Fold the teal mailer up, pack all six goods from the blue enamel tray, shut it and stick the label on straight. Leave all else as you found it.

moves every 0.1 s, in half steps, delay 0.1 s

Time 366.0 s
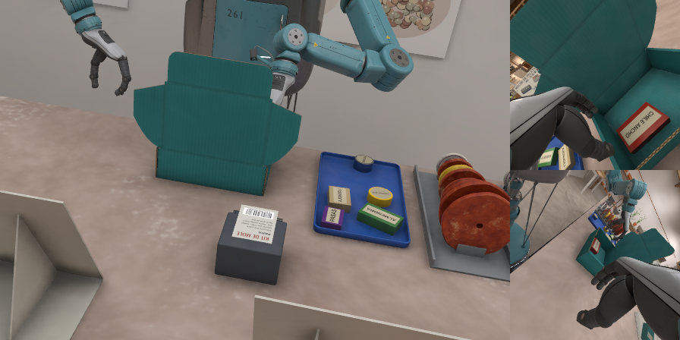C530 R424651600493598481594500466054t515512624i521581625m504581625e380605681 L526656571500600500522500598062t515492625i521414626m504414625e601622613

L604506471500512500500
L605508474500514500500
L605510474500514500500
L605510476500512500500
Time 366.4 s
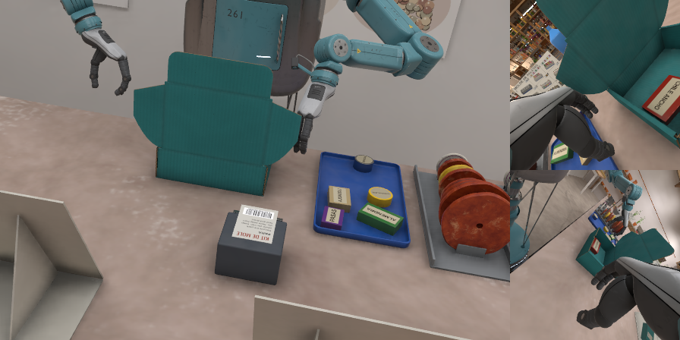C530 R424651600493598481594500466054t515512624i521581625m504581625e380605681 L548657565500600500531500595062t515492625i521414626m504414625e621615623

L605510476500512500500
L602512471500512500500
L598512461500512500500
L581510440500512500500
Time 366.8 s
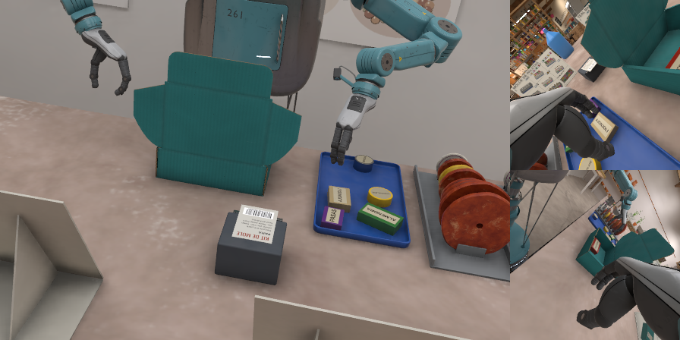C530 R424651600493598481594500466054t515512624i521581625m504581625e380605681 L571659559500600500540500592062t515492625i521414626m504414625e632606632

L562510420500512500500
L545510407500514500500
L536512402501514498500
L529532411499510498500
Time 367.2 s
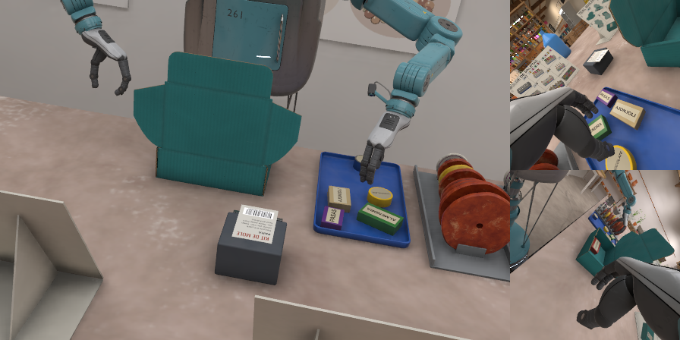C530 R424651600493598481594500466054t515512624i521581625m504581625e380605681 L585661543499600500549500587062t515492625i521414626m504414625e629606628

L523548427498506499500
L513538460499504498500
L504514487499502498500
hold
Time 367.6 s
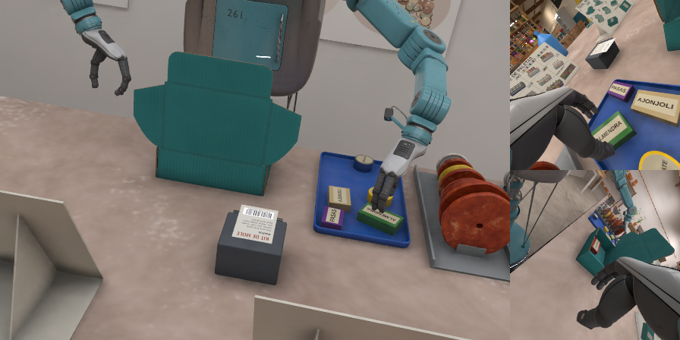C530 R424651599493598481594500466054t515512624i521581625m504581625e380605681 L590669528499600500554500584062t515492625i521414626m504414625e617611617

L499502502
L499506502
L499522502500502500500
L499542502500504500500
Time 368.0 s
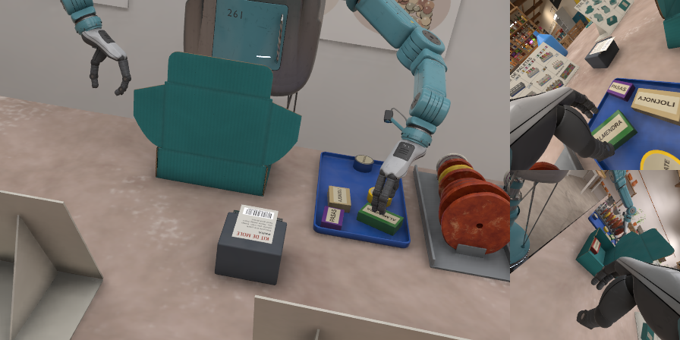C530 R424651600493598481594500466054t515512624i521581625m504581625e380605681 L590669528500600500554500584062t515492625i521414626m504414625e617611617

L502552501500504500500
L502550501e483514493
L500530500
L500510500
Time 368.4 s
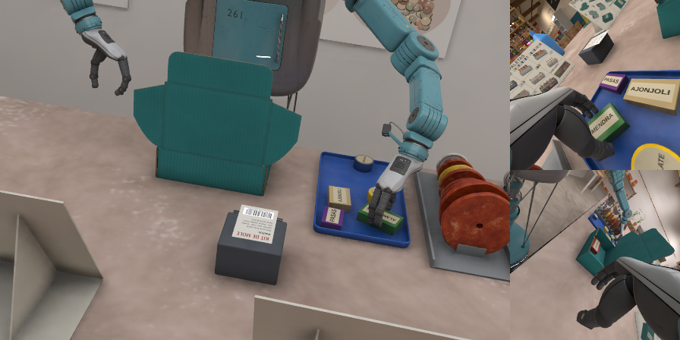C530 R424651600493598481594500466054t515512624i521581625m504581625e380605681 L590679528500600500556500583062t515492625i521414626m504414625e613615616

hold
Lt500498500i500502500m500503500
Lt500493500i500507500m500508500
Lt500489500i500511500m500512500
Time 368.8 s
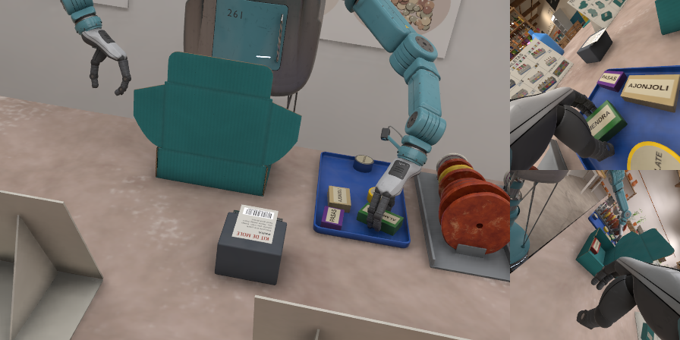C530 R424651600493598481594500466054t515512624i521581625m504581625e380605681 L590680528500600500556500583062t515491625i521415626m504415625e613615616

Lt500489500i500512500m500511500
Lt500502500i500502500m500501500
Lt500493499i500503499m500501499
L500500500t501484497i500507498m500503498
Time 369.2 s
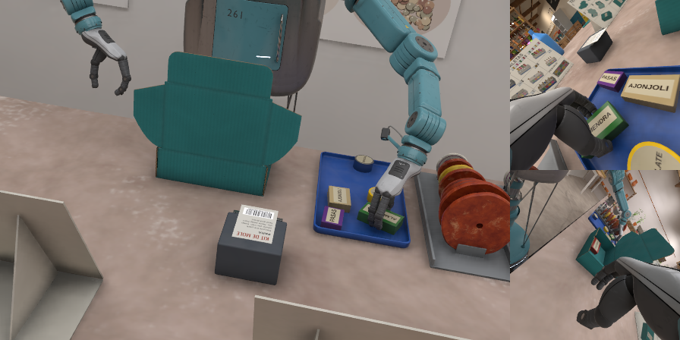C530 R424651600493598481594500466054t515512624i521581625m504581625e380605681 L590680528500600500556500583050t515488625i521423626m504423626e613615616

Lt501478496i500511498m500506498
L500498500t501481496i499512498m500507498
L500488500t501480496i499514497m500509498
L500472500i499514498
L500450500
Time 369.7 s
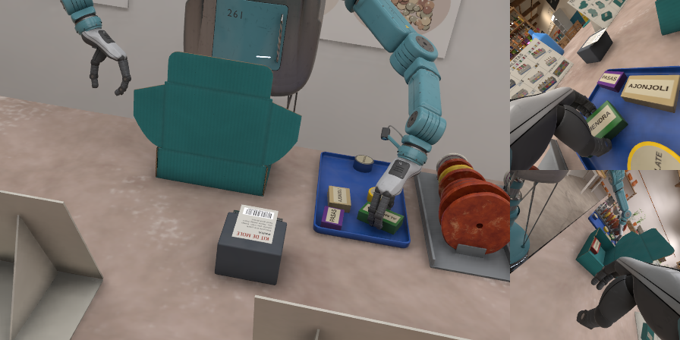C530 R424651600493598481594500466054t515512624i521581625m504581625e380605681 L591680528500600500556500583047t515484624i521423625m504423625e613615616

L500438500
L500456500
hold
hold
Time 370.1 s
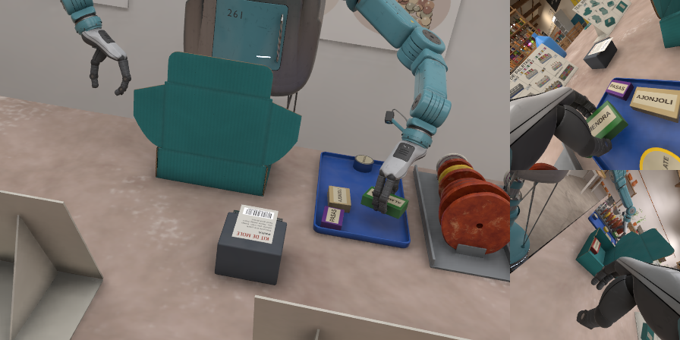C530 R424651600493598481594500466054t515512624i521581625m504581625e380605681 L591669528500600500556500583047t515485624i521423625m504423625e617610617

hold
L490474528500496500500
L479452559500492500500
L474460584500490500500
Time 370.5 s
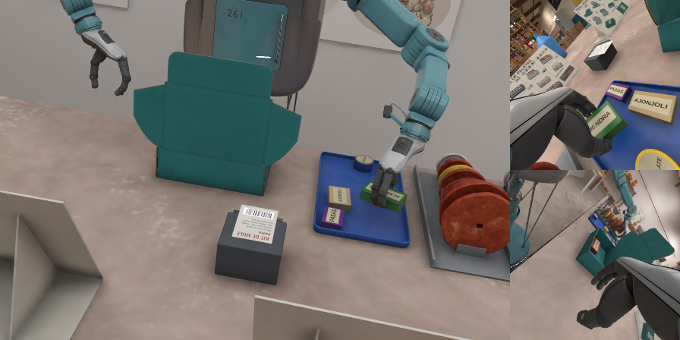C530 R424651599493598481594500466054t515512624i521581625m504581625e380605681 L589666532500600500554500584047t515485624i521423625m504423625e620610619

L469480595502488501500
L461488595502488501500
L448488587502490501500
L431488568502490501500
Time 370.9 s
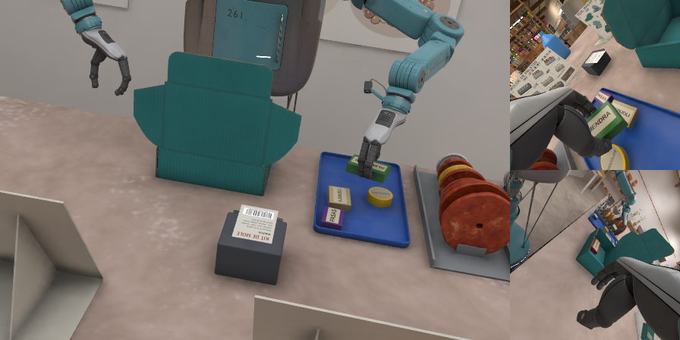C530 R424651600493598481594500466054t515512624i521581625m504581625e380605681 L581661552500600500547500589046t515485624i521423625m504423625e632605631

L414490546500490500500
L403490533500488500500e471524469
L399490526501488502500
L398488523501490502500
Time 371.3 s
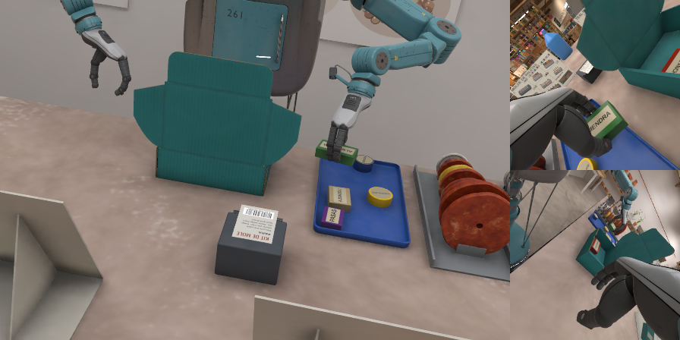C530 R424651600493598481594500466054t515512624i521581625m504581625e380605681 L563658561500600500539500592046t515485624i521423625m504423625e631607630

L400488524500490500500
L400490524500490500500
L400492524500490500500
L399494526500490500500
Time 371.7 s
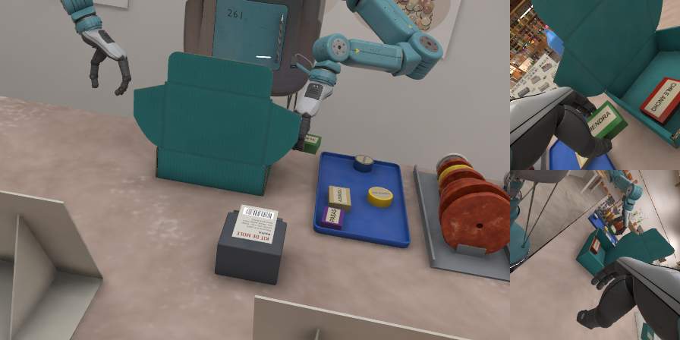C530 R424651600493598481594500466054t515512624i521581625m504581625e380605681 L541656566500600500532500595046t515485624i521423625m504423625e618615620

L399496526500490500500e408526457
L399500526500490500500e403522462
L400500524500488500500e399520469
L399500526500488500500e394518476
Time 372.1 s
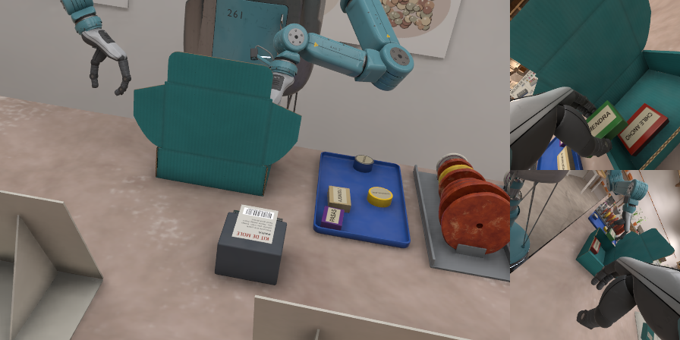C530 R424651600493598481594500466054t515512624i521581625m504581625e380605681 L519656571500600500524500597046t515485624i521423625m504423625e599622611

L399500526500490500500e393514482
L399500526500490500500e393510490
L402502524500490500500e395504497
L406512525e405502506
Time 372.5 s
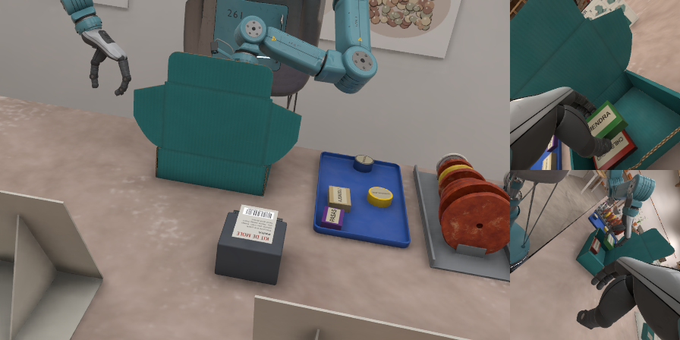C530 R424651599493598481594500466054t515512624i521581625m504581625e380605681 L497656577500600501516499599046t515485624i521423625m504423625e575625607

L417524522e420504513
L449518512e454504510
hold
L500500500
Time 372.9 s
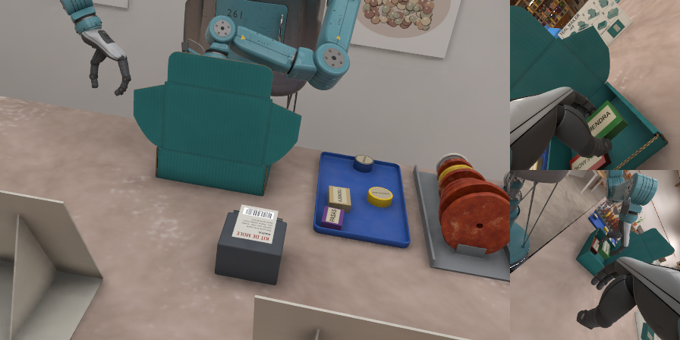C530 R424651600493598481594500466054t515512624i521581625m504581625e380605681 L483659580500600501514499599046t515485624i521423625m504423625e559626609

hold
L500506500
L498534499
L496568501500498500500
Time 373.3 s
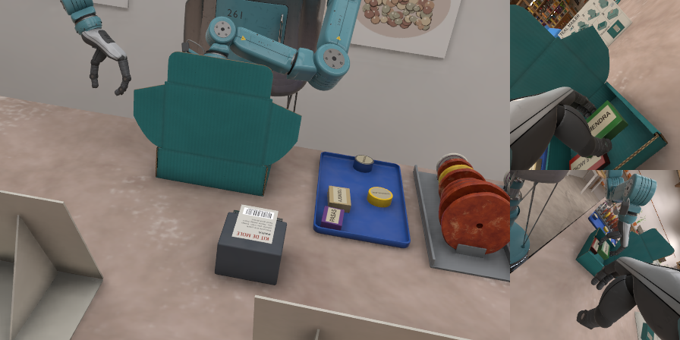C530 R424651600493598481594500466054t515512624i521581625m504581625e380605681 L483660580500600500514500599046t515485624i521423625m504423625e559626609

L494584500
L494580500
L498560501e501514513
L499536502t500485498i500510499m501506499
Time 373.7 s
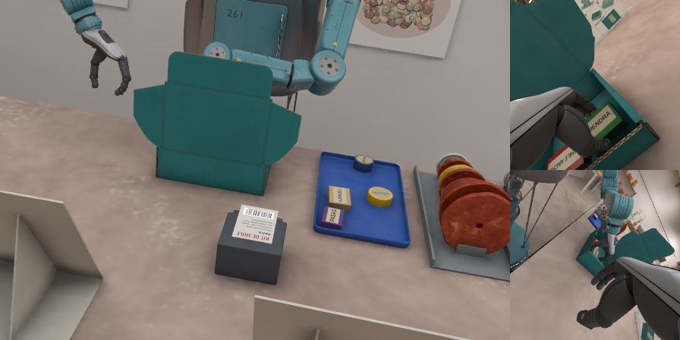C530 R424651600493598481594500466054t515512624i521581625m504581625e380605681 L482677580500600501513499599046t515485624i521423625m504423625e558632614

L500516500t500495500i500503500m500502500
Lt500501500i500499500m500499500
Lt500501500i500499500
Lt500501500i500498500m500498500
Lt500502500i500498500m500498500
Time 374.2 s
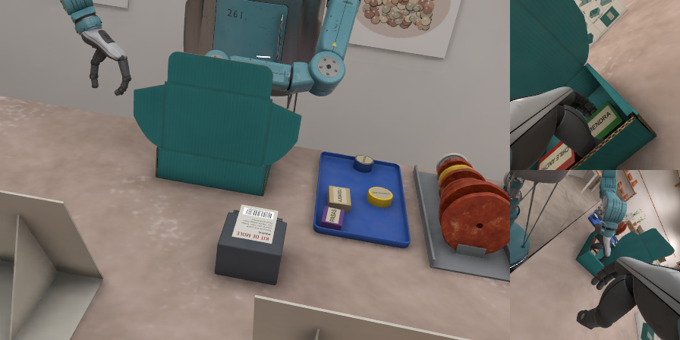C530 R424651600493598481594500466054t515512624i521581625m504581625e380605681 L482681580500600500513500599050t515487624i521422626m504422625e558632614

Lt500504500i500495500m500495500
hold
Lt500502500
hold
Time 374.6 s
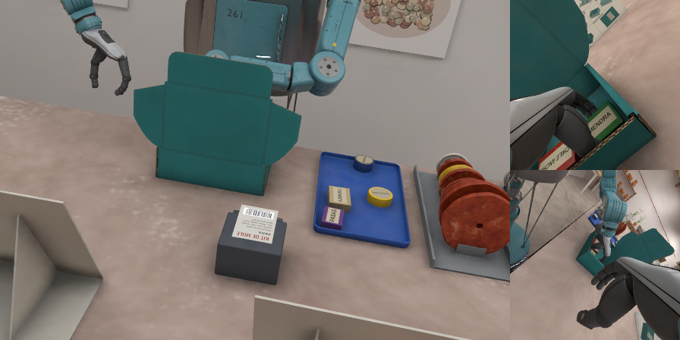C530 R424651600493598481594500466054t515512624i521581625m504581625e380605681 L482681580500600500513500599058t515490624i521417626m504417625e558632614

L500494500
L500456500
L501414498i500499500m500499500
L507398498498506499500
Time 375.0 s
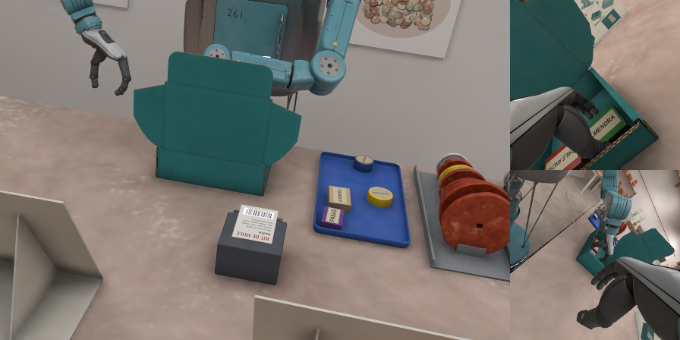C530 R424651600493598481594500466054t515512624i521581625m504581625e380605681 L482671580500600500513500599059t515491624i521416626m504416625e559630612

L518406497497512497500e518464468
L542436491493522494500e549468468
L565464483492532492500
L580486481492536492500
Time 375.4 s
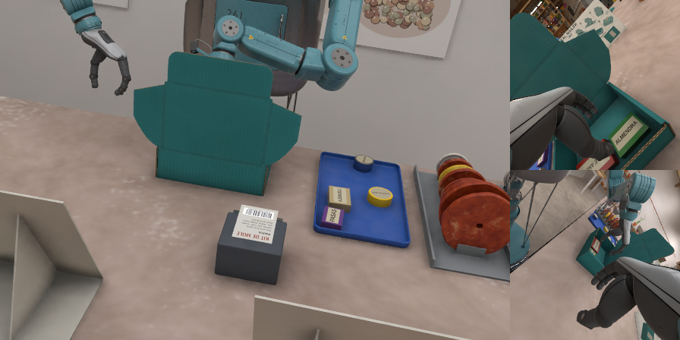C530 R424651600493598481594500466054t515512624i521581625m504581625e380605681 L488657579502600496526503597060t515491624i521416626m504416625e564625607

L582496482492536492500
L582500482492536492500
L582500482491536493500
L583500480491536493500e606468515
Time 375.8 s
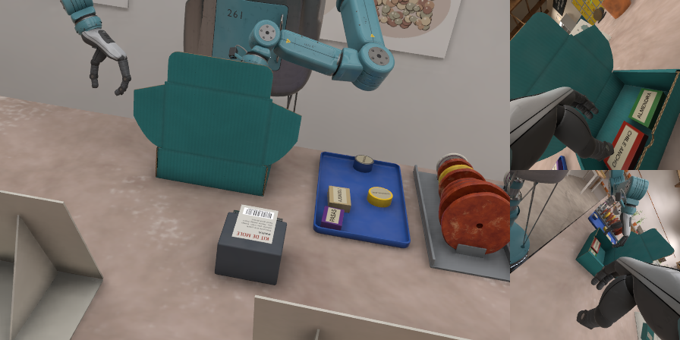C530 R424651600493598481594500466054t515512624i521581625m504581625e380605681 L506656574506599488551507586060t515491624i521416626m504416625e585622607

L583500480492534492500
L582500482492534492500
L582500482491536493500
L585500480491536493500
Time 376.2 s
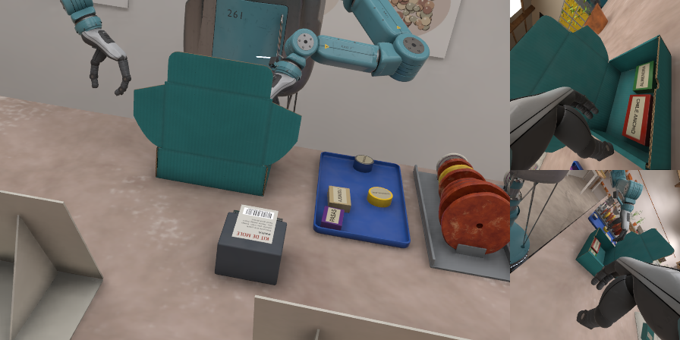C530 R424651600493598481594500466054t515512624i521581625m504581625e380605681 L524656570508598480572509569060t515491624i521416626m504416625e607615611

L585504480492536492500
L583508480492536492500
L581510479491536493500
L583512480491536493500
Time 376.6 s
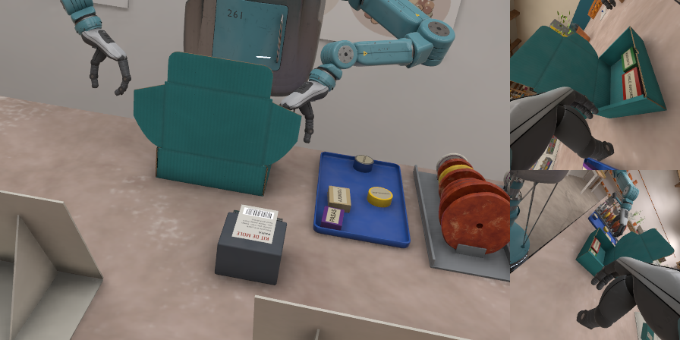C530 R424651600493598481594500466054t515512624i521581625m504581625e380605681 L542657566506596471588508546060t515491624i521416626m504416625e624606620

L583514478492536492500
L580514473492536492500
L576516465492536492500
L564516451492536492500
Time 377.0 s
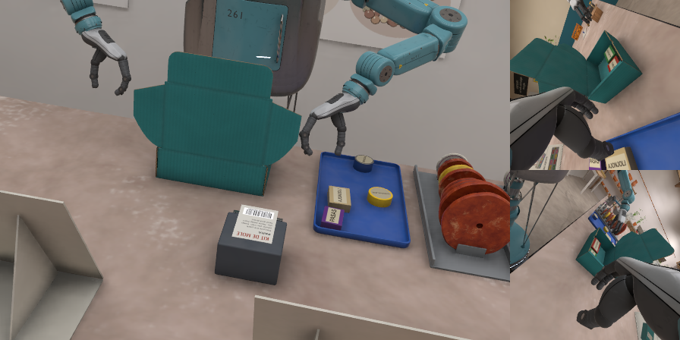C530 R424651600493598481594500466054t515512624i521581625m504581625e380605681 L559660560503593464598505521060t515491624i521416626m504416625e632599628

L548520439491536493500
L532540438491530495500
L519554447493522496500e462530466
L508540471497512497500
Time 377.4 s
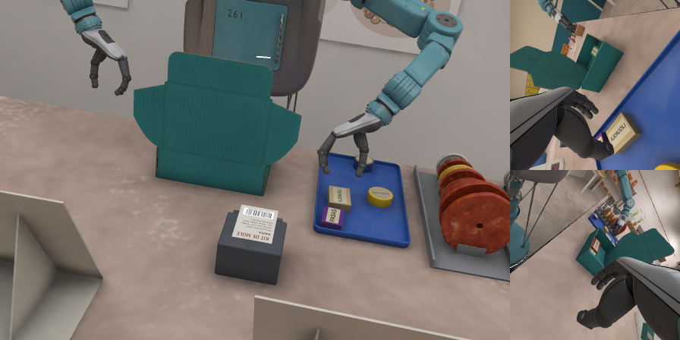C530 R424651600493598481594500466054t515512624i521581625m504581625e380605681 L569666548498591459600501497060t515491624i521416626m504416625e629601625

L503512490
L502502501
hold
L500504500
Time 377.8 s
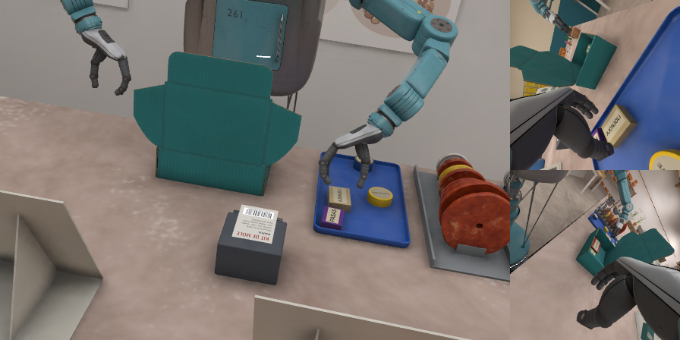C530 R424651600493598481594500466054t515512624i521581625m504581625e380605681 L570669545497591458600501494060t515491624i521416626m504416625e625604622

L501520502500504500500
L503538505500506500500
L503548505500506500500
L501544502
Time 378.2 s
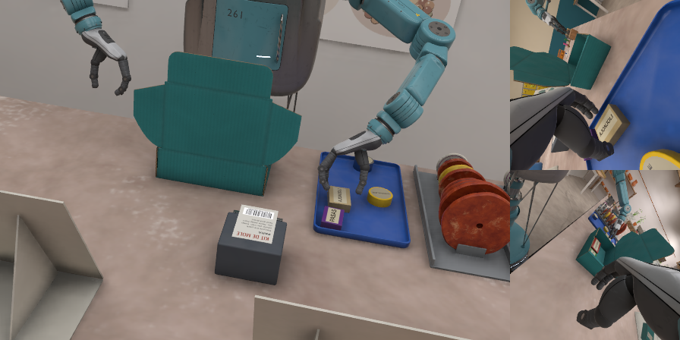C530 R424651600493598481594500466054t515512624i521581625m504581625e380605681 L570675546496591458600501491060t515491624i521416626m504416625e624606622

L499528502
hold
hold
Lt500497500i500502500m500503500
Lt500491500i500507500m500508500
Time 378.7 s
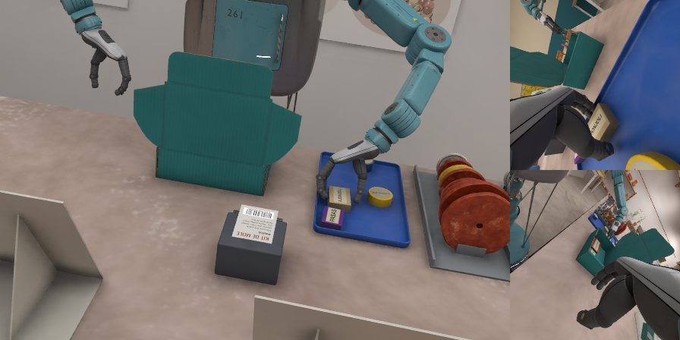C530 R424651600493598481594500466054t515512624i521581625m504581625e380605681 L570680546495591458600501490060t515491624i521416626m504416625e622609621

Lt500488500i500511500m500512500
Lt500489500i500512500m500511500
Lt501497499i500502499m500500499
Lt501488498i500504499m500501499
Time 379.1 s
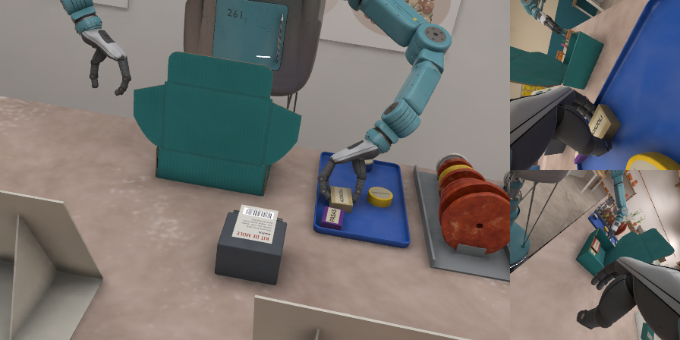C530 R424651600493598481594500466054t515512624i521581625m504581625e380605681 L570680546495591458600501490046t515485625i521423626m504424626e623609621

Lt502480496i500508498m501503498
Li500511498m501506498
L500498500t501480496i500514497m500509498
L500488500
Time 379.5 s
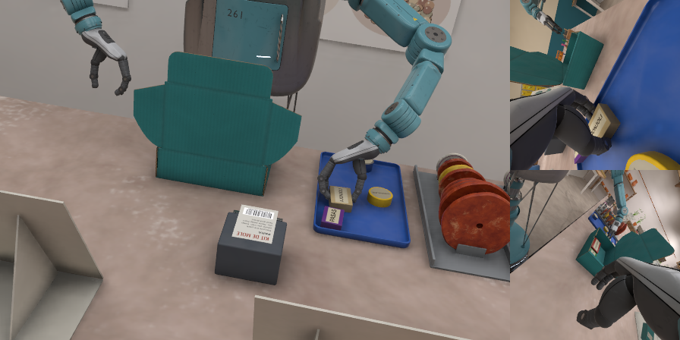C530 R424651600493598481594500466054t515512624i521581625m504581625e380605681 L570680546496591458600500490045t515482624i521422625m504422625e623609621

L501474498i499513498
L501452498
L500436500
L499454502
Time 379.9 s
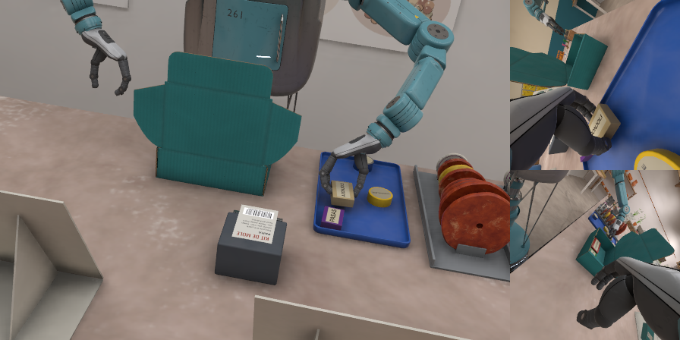C530 R424651600493598481594500466054t515512624i521581625m504581625e380605681 L570674546496591458600500490045t515483624i521423625m504423625e624607622

hold
hold
hold
L490472526e520476512
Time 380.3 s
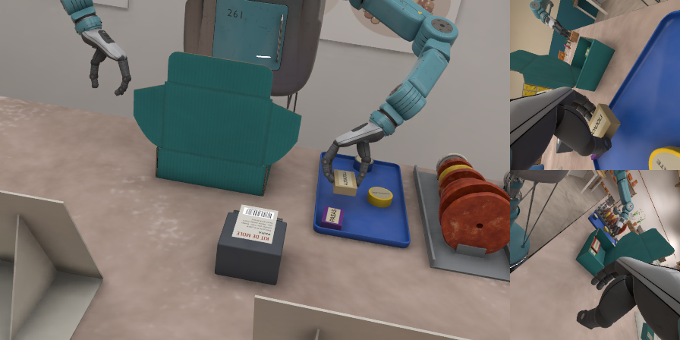C530 R424651599493598481594500466054t515512624i521581625m504581625e380605681 L570669546496591458600500490045t515483624i521423625m504423625e626604622

L478448554
L460452570500502500500
L437472567
L419482552500502500500
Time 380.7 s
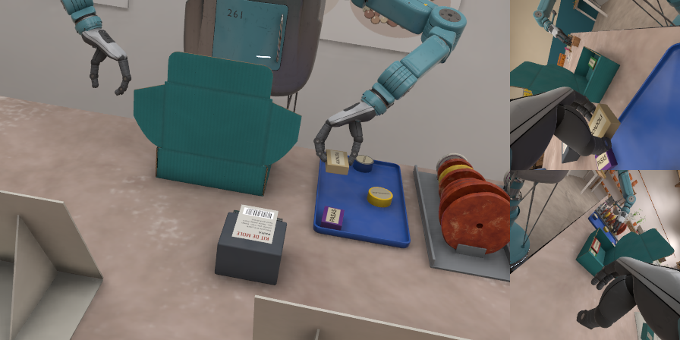C530 R424650600493598481594500466054t515512624i521581625m504581625e380605681 L564660558495591458599500490045t515483624i521423625m504423625e631599627

L406484538500502500500
L400484530
L401486528502502501500e461506456
L401490528
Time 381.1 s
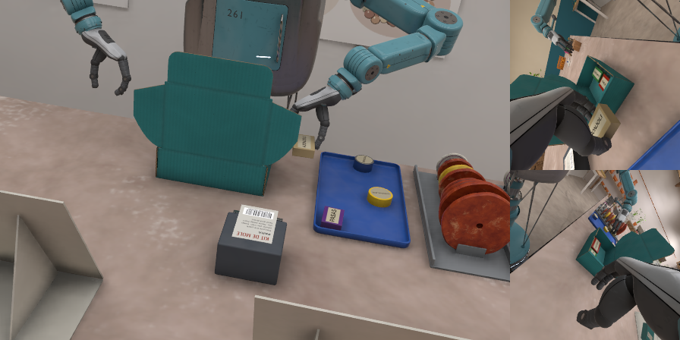C530 R424651600493598481594500466054t515512624i521581625m504581625e380605681 L543657566495591458599500489045t515483624i521423625m504423625e627599622

L400494530500502500500
L400496532
L402498530499502502500
L406510530
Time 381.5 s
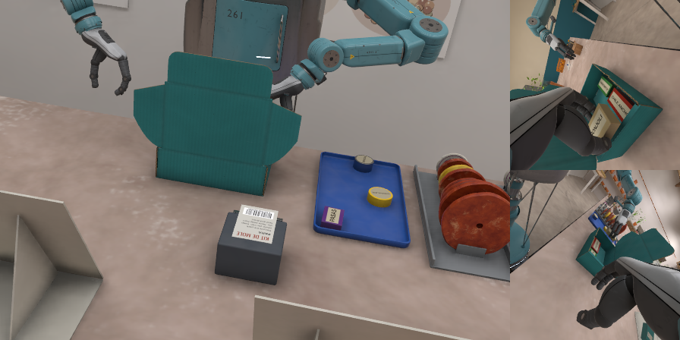C530 R424651600493598481594500466054t515512624i521581625m504581625e380605681 L519656572495591458599500487045t515483624i521423625m504423625e613604610

L418522527
L449518517t500480496
hold
hold
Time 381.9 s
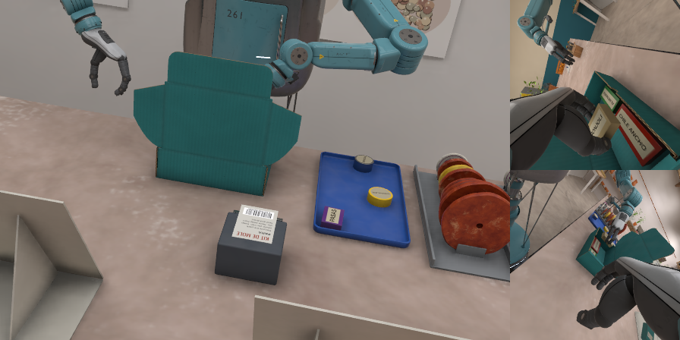C530 R424651600493598481594500466054t515512624i521581625m504581625e380605681 L508659576494591458599500487045t515483624i521423625m504423625e604609607

L502500501
L500504500
L502524501
L504546499
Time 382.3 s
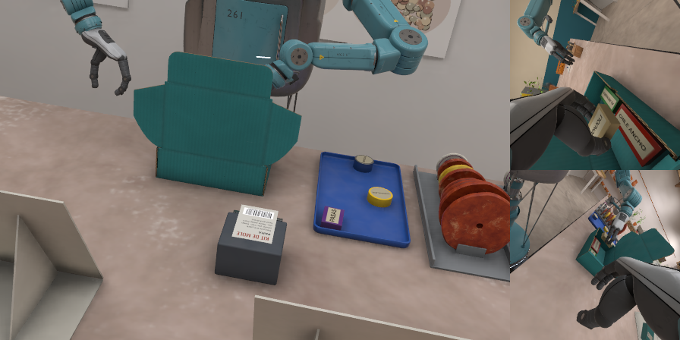C530 R424651600493598481594500466054t515512624i521581625m504581625e380605681 L508660576494590458599500487045t515483624i521423625m504423625e604609607

L504556499
L504554499
L502544501e496512505
L502532501t500485498i500510499m501506499e495506503
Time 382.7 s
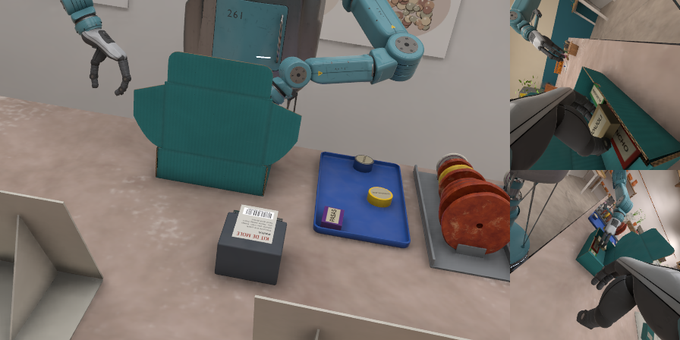C530 R424651600493598481594500466054t515512624i521581625m504581625e380605681 L509671576494591458599500487045t515483624i521423625m504423625e603614609

L502516501t500495500i500503500m500502500e498504501
Lt500501500i500499500m500499500e498502499
L500500500i500498500
Lt500501500i500498500m500498500
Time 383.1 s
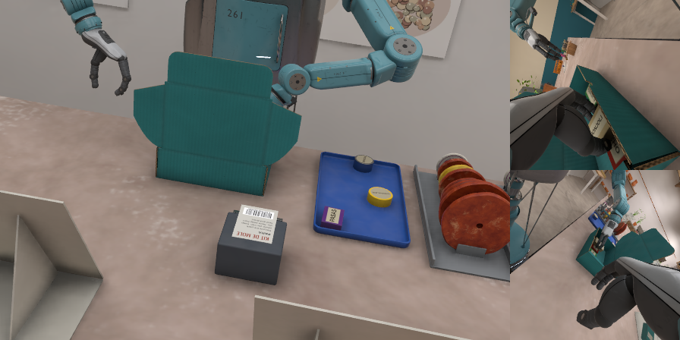C530 R424651600493598481594500466054t515512624i521581625m504581625e380605681 L509674576494591458599500487048t514485624i521422625m504422625e603615609

Lt500502500i500498500m500498500
Lt500505500i500496500m500496500
Li500497500
Lt501502500
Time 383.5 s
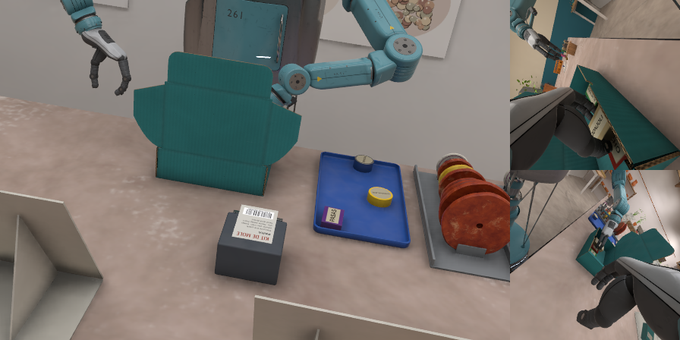C530 R424651600493598481594500466054t515512624i521581625m504581625e380605681 L509674576494590458599500487056t514489624i521418625m504418625e603615609

hold
L500492500t501502500i500498500m500498500
L500454500t500507500i500493500m500493500
L507416498502498499500
L535414487508488500500
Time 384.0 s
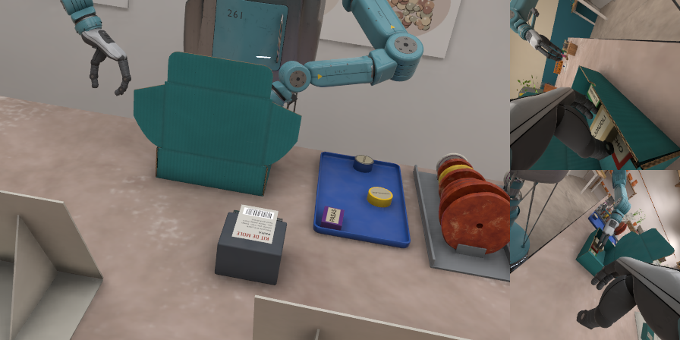C530 R424651599493598481594500466054t515512624i521581625m504581625e380605681 L509667576494591458599500487065t515493624i521413626m504413625e604610608

L567436477512478503500
L589464471513474504500
L599486466515474504500
L603500465517474505500
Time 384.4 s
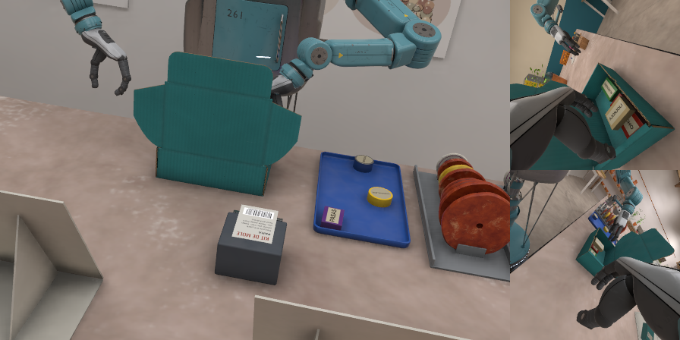C530 R424651600493598481594500466054t515512624i521581625m504581625e380605681 L522656572498593464600502500070t515496624i521411625m504411625e614604611

L605504465516472502500
L605508465516472502500
L605512467515472504500
L605514467515474504500
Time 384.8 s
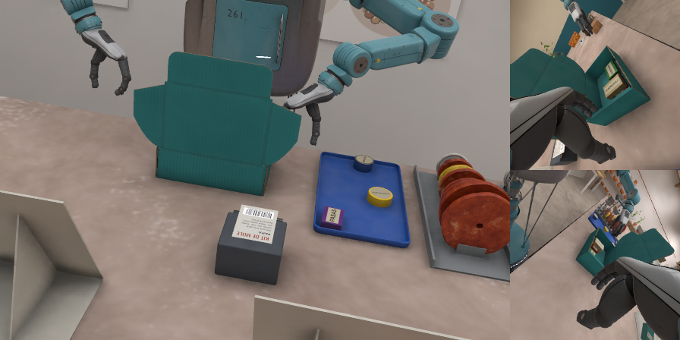C530 R424651600493598481594500466054t515512624i521581625m504581625e380605681 L544657565501597475598504521070t515496624i521411625m504411625e626600620

L605514467516474502500
L605512467514472502500e522484525
L607514468514472502500e519486522
L607514468515472504500e512492516
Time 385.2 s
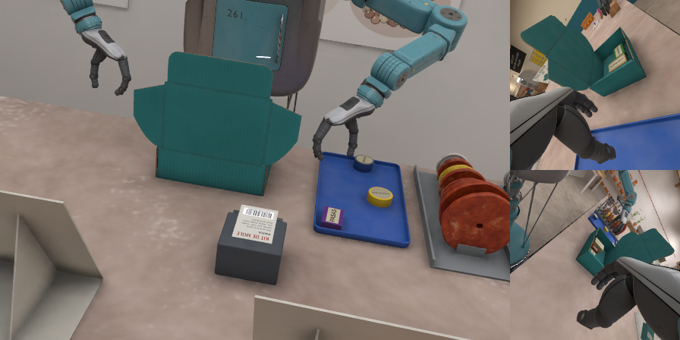C530 R424651600493598481594500466054t515512624i521581625m504581625e380605681 L567660559502599487591504540070t515496624i521411625m504411625e632597628

L604520469515474504500
L591538474512478501500
L572552479508484500500
L541538487504490499500
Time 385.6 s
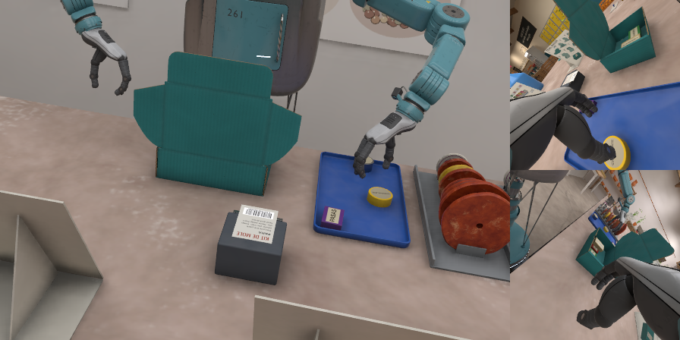C530 R424651600493598481594500466054t515512624i521581625m504581625e380605681 L589665553500600498582501557070t515496624i521411625m504411625e633597630

L516514496
L502502499500500500500
L500500500
hold
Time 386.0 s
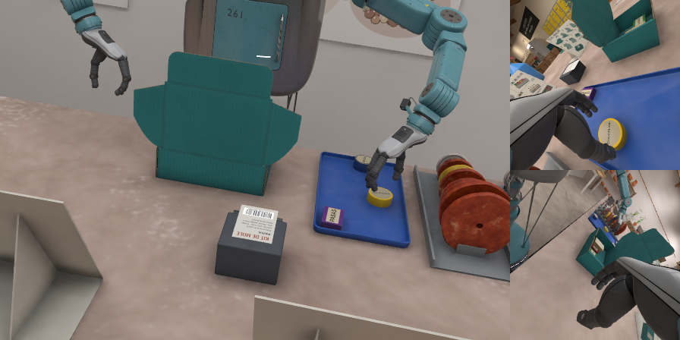C530 R424651600493598481594500466054t515512624i521581625m504581625e380605681 L594670552500600500580500561070t515496624i521411625m504411625e632600629

hold
hold
L499520504
L500542506
L500552506
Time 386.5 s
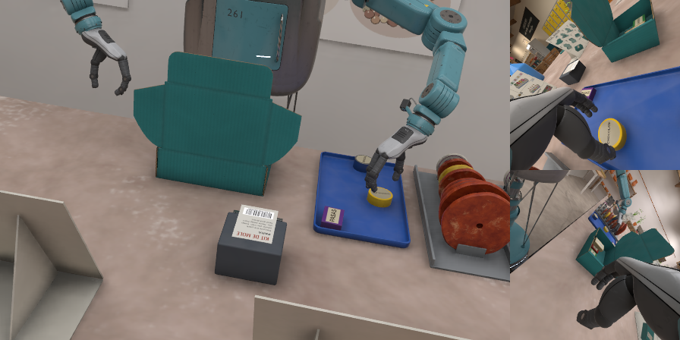C530 R424651600493598481594500466054t515512624i521581625m504581625e380605681 L594671552500600500580500561070t515496624i521411625m504411625e632600629

L501546502
L500528500
hold
hold
